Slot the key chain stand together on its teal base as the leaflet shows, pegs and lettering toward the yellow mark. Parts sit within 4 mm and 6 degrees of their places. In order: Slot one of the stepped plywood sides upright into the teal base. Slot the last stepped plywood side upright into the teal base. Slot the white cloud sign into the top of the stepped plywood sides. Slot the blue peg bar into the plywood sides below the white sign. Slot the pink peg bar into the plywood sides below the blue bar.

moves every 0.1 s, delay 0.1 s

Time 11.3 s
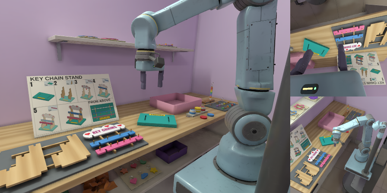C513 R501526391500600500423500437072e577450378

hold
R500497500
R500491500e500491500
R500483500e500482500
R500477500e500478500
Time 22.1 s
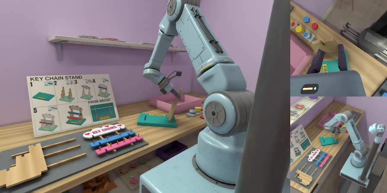C513 R549549456576565493491500400037e533455413

R492500501499500493500
R488500501499500490500
R486500501499500488500
R485501501499500489500
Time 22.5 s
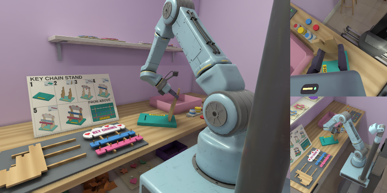C513 R546549456582556492491500400037e526460415

R485502501499500490500
R489503501499500492500
R493504500499500495500
R497503500500500497500
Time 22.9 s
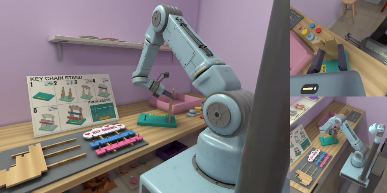C513 R540550457589545491491500400037e519464416

hold
hold
hold
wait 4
R500500500500500500510
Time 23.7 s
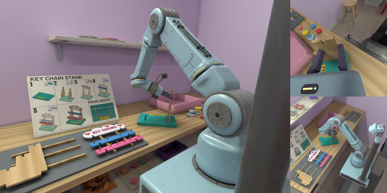C513 R539551457590543492491500400037e517466417

R500499500
hold
hold
hold
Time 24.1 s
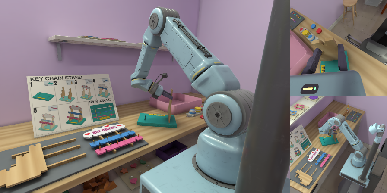C513 R539550457590543492491500400047e517466417

hold
R500500499
R498499498
R490495498
R481492499499499501500
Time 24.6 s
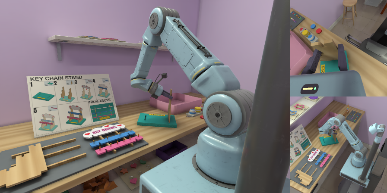C513 R538549456590543491491500400047e517465416

R473493497495496503500
R467496493490492505500
R456503483483486510500e494496492
R446510472476482513500e494496492
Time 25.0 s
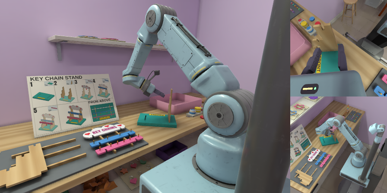C513 R522548453587550496504484401047e513464412

R443513467474481514500
R441514466475480514500
R442514467476480514500
R441514466476480514500
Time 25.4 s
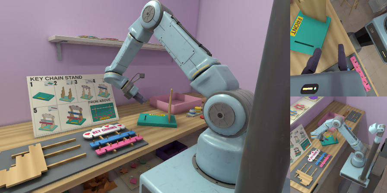C513 R500553440577564499535457417047e510464409

R442515466477479514500
R441515465478478515500
R440515466478477515500e485516503
R441514467479477514500e484519504
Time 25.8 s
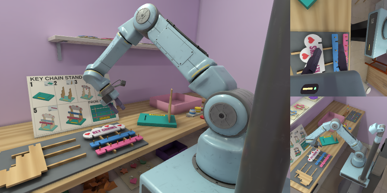C513 R471560424560580497571444457047e502470408

R441514466480476515500e481521502
R441514465481475515500e480523500
R441514466482475515500
R440515466482475516500
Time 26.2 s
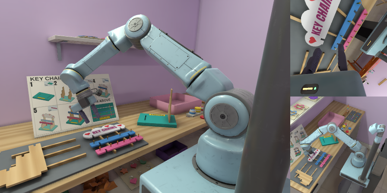C513 R445566409544590492590456503047e492480408

R440514466483475516500
R441514467485475516500
R443514467487475516500
R445513468488477516500
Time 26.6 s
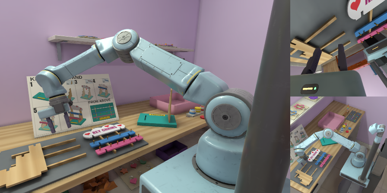C513 R419571394526595484588483545047e481493404

R457510475492483513500
R470508483495488509500
R484505492498494505500
hold
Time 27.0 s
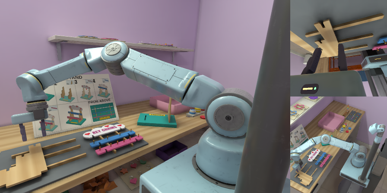C513 R405574386517597480578499562047e474502399

hold
hold
hold
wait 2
R500516499
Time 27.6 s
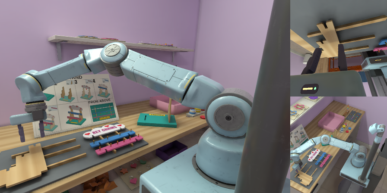C513 R405575386516597480578499562047e474502399

R500531497500499500500
R500529497
R501517498e499511504
R501509499
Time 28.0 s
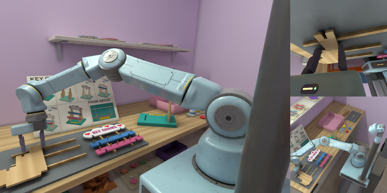C513 R405585385517597480578499563047e473508400

R500507500500500501460
R500503500500500501460
R500501500500500500460
R500500500500500500462
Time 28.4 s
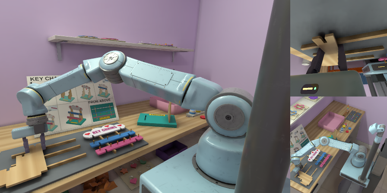C513 R405587385516597480578500563038e473509401

hold
hold
R500498500
R500490500
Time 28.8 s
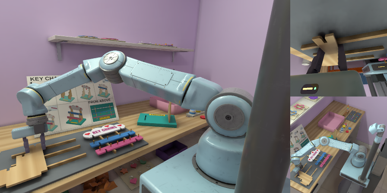C513 R405587385516597481578500563037e473509401

R501481501500501499500
R506479505502503498500
R514479512505507496500
R529477523510513491500
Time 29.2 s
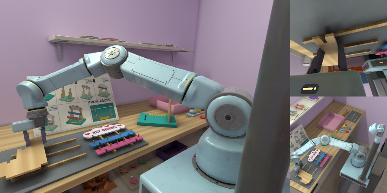C513 R408578388518597483581495559037e475502401

R541475532514518488500
R547474536515521488500
R548473537515522488500e525465508
R548473537514522488500
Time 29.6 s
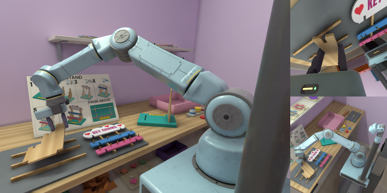C513 R428567402532595497591470528037e485486404

R549473537515523488500
R549472537516525489500
R548472537516526490500
R547473536517527491500
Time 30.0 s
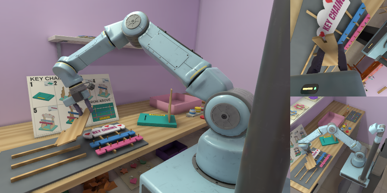C513 R449555418546589503588454486037e495473405

R547474536518527491500
R545476533517526492500
R543479532518526493500e519485502
R541484530518525493500
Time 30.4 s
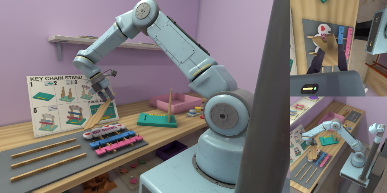C513 R469545433558581504567455441037e504464404

R540488528518524493500
R538492526518522492500
R538495525518521491500
R538500524517520490500
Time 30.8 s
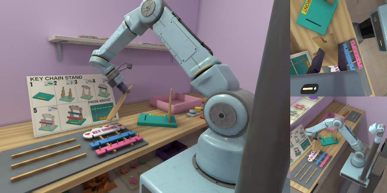C513 R486541444569573503536470412037e509461405

R539503524516518489500
R539505523515517488500
R538506522514517488500
R533507518512514489500e501512514
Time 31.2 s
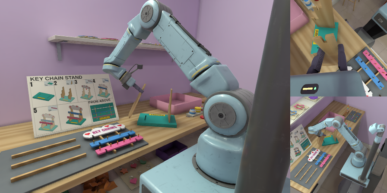C513 R504543454580559498506488401037e509465410

R527506515510510491500
R520504511507508493500
R513503507504506495500
R507502504502502497500
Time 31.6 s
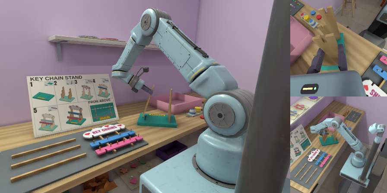C513 R513545459586550492492499400037e509469414

hold
hold
hold
hold
R499505500500501501500
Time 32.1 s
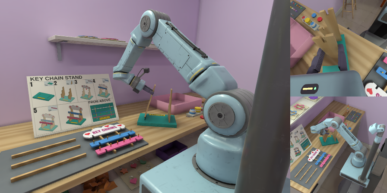C513 R514545459587550493492500400037e509469414

R499510500
R500510500
R500505500
R501502500
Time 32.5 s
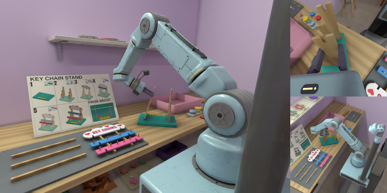C513 R514549459586550492491500400037e508471415

R502501500
R499500500499500497500
R493500500499500493500
R487500501499500490500
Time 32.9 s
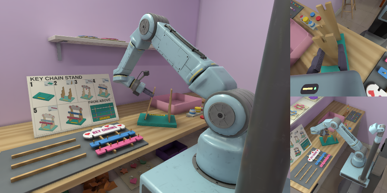C513 R513549460588546492491499400037e505473416

R485500501499500489500
R484501501499500489500
R485503501499500490500
R489504501500499493500
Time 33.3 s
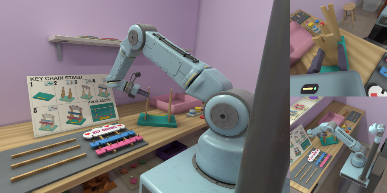C513 R506549460595530491490499400037e495483414

R493504500500499496500
R496502500500500498500
hold
hold
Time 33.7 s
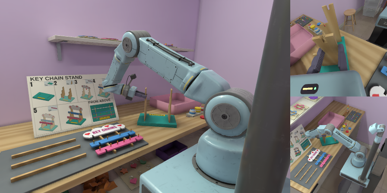C513 R504550460596526491491500400037e492487413

hold
R500500500499500500510
R500499500
R500499499
hold
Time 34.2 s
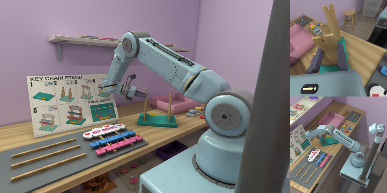C513 R504550460596526491491499400047e492487413

hold
hold
R500500499
R499500498
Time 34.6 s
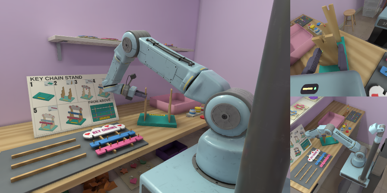C513 R504550460596526491491499400047e492487413

hold
hold
hold
hold
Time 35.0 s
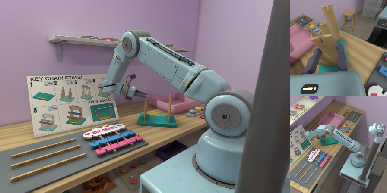C513 R504550459596526491491499400047e492486413

hold
R491497500
R482495500501500501500
R477496499506504503500
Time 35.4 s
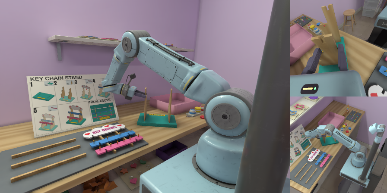C513 R501549460596526491491499400047e490488412

R476499496511510506524
R472506488517514511500
R467513479521517514500e506495503
R466515476523519514500
